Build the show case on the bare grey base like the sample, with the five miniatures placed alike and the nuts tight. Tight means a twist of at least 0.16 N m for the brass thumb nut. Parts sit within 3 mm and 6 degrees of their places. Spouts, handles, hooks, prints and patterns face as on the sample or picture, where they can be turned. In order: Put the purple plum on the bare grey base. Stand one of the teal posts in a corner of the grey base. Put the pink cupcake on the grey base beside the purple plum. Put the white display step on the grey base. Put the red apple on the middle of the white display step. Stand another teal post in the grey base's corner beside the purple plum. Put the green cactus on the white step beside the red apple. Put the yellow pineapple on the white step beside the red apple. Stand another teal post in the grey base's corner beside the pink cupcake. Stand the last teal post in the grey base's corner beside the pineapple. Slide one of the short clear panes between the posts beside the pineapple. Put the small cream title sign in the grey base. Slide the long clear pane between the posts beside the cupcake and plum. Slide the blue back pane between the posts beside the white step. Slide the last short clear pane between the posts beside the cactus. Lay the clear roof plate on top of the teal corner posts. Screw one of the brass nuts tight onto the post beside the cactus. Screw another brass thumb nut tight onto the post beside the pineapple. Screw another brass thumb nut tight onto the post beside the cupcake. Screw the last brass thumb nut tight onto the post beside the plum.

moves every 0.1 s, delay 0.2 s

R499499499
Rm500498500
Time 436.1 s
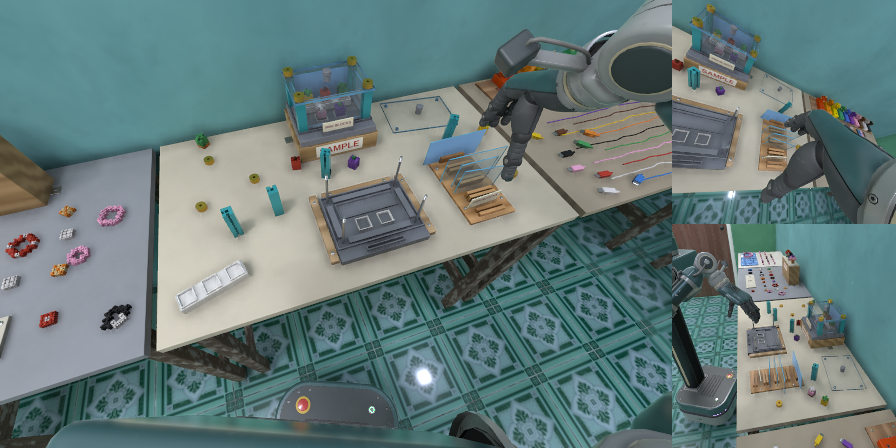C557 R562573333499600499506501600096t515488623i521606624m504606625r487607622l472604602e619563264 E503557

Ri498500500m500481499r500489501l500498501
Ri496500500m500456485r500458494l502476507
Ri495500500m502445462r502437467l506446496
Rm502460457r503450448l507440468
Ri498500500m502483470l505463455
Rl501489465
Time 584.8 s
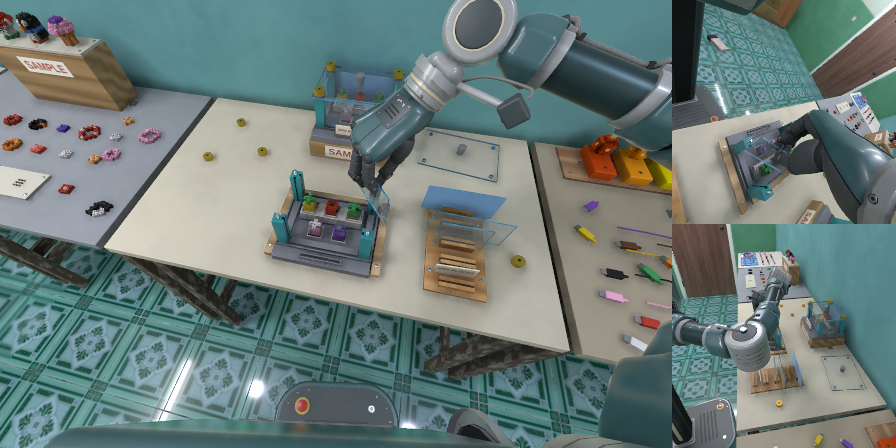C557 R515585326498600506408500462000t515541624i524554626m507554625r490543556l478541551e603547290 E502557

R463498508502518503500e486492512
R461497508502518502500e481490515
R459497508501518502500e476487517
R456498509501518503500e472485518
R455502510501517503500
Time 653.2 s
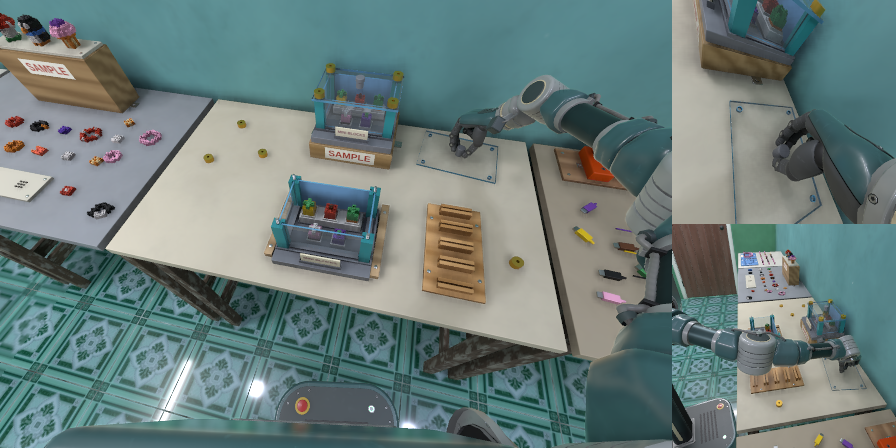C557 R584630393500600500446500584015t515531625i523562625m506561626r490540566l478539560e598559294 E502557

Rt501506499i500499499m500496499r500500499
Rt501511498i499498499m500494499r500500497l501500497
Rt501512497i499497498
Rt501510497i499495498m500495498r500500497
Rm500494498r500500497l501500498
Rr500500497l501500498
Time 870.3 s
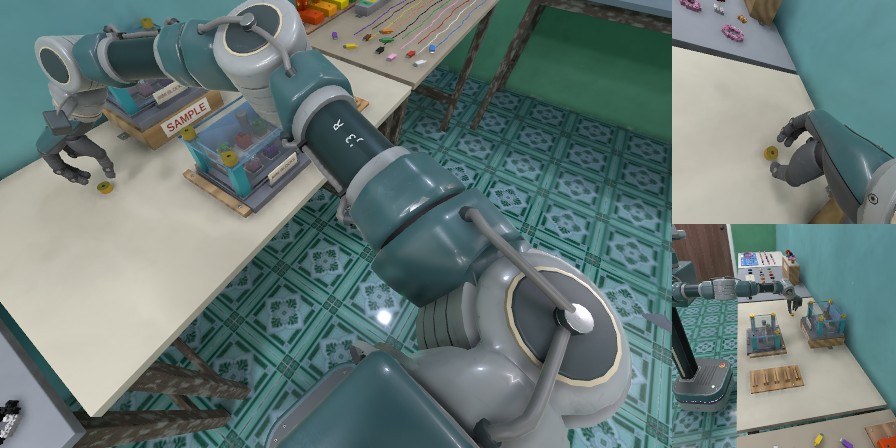C557 R382604345500600500402500481032t515523625i524570626m507571625r490540566l478539559e483542329 E459557

R500504498
hold
hold
R500501498t500505500i500494500m500495500
R500500498
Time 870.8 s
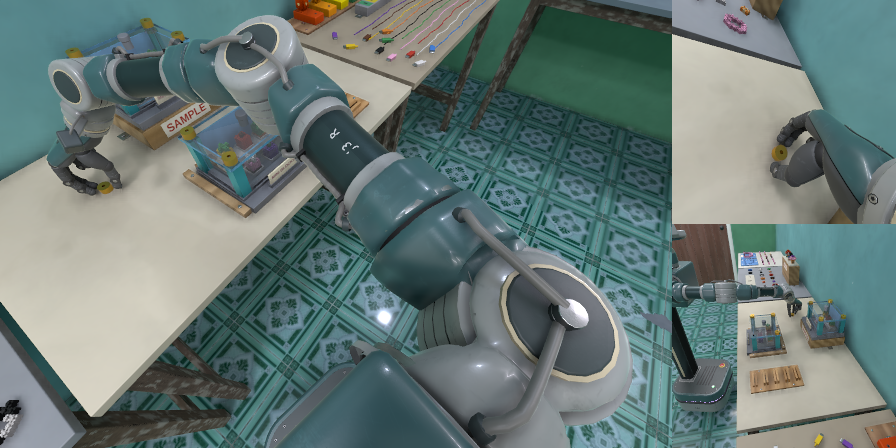C557 R382610345500600500402500481032t515523625i524570626m507571625r490540566l478539559e482545329 E459557

Rt500506500i500494500m500495500
R500499498t500506499i500494499m500495500
Rt500506499i500494499m500495500
Rt500501500i500499500m500495500
Rt500504499i499498499m500499499
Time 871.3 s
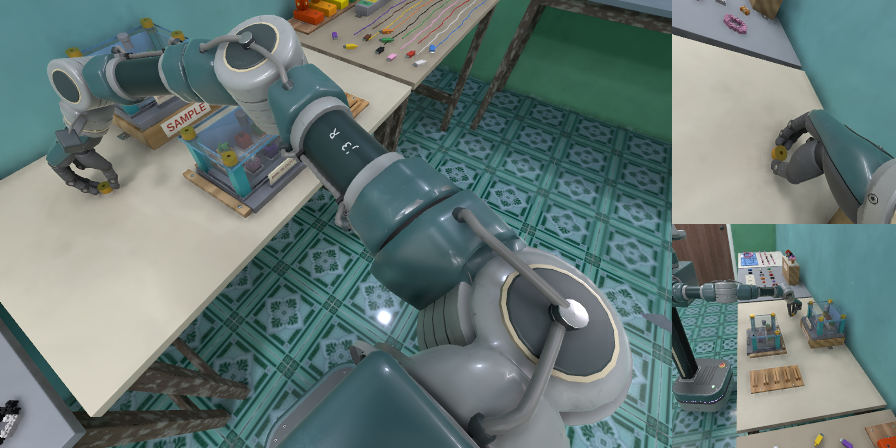C557 R382609344500600500402500481020t515528625i524563626m507564625r490540566l478539559e482545329 E459557

Rt501511497i499496498m499497498r500501498l501500498
Rt501517495i499493498m499495497r500500497
Ri499492498m500493497r500500497l501500497
R501494499m500493497r500500497
R502485499500499500500t501515496r500500497l501500498
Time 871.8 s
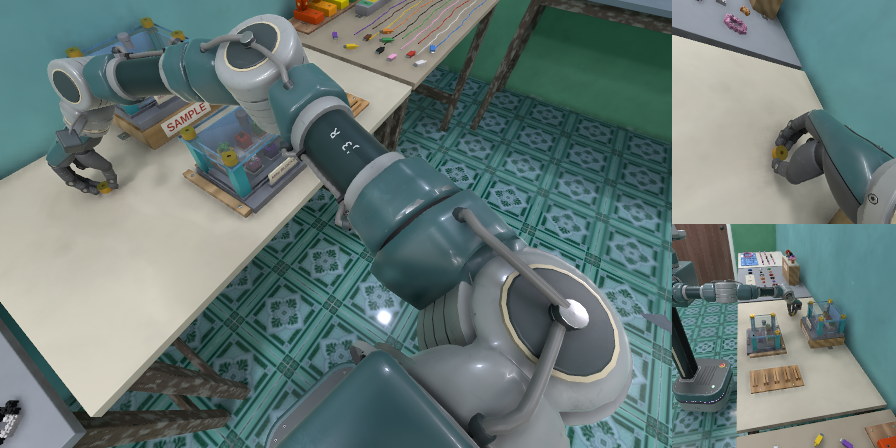C557 R382609344500600500402500481018t515530624i524562625m506563625r490540564l479540558e483545329 E459557

R507474502501497499500r500500497l500500498
R517465508501495499500r500500497l500500498
R529465514500493498500e520483509
R539474518500491498500r500501497l500501498e526486512
R543481520500490498500
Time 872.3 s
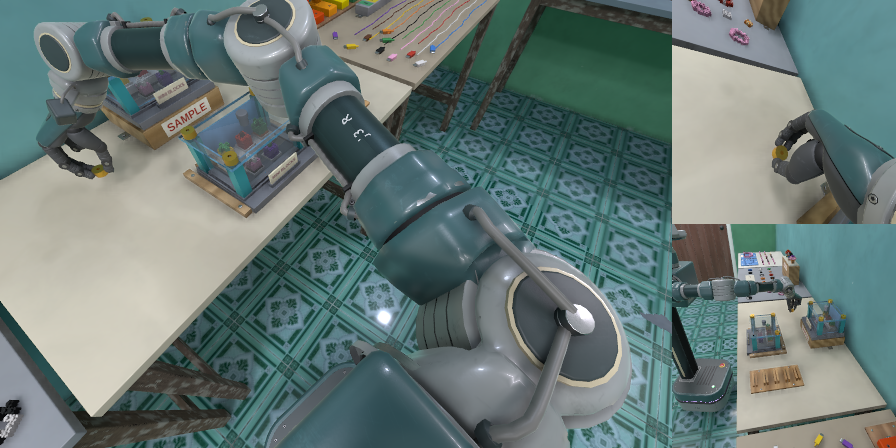C557 R387598347501600500403501476017t515530624i524561625m506563625r490540560l479540554e486540331 E459557

R544484522500490497500
R544484522500489496500r499501499l500501498
R544485522500489496500e519498507
R545485521500489496500e518496506
R546484521500488496500r500501499e517496504
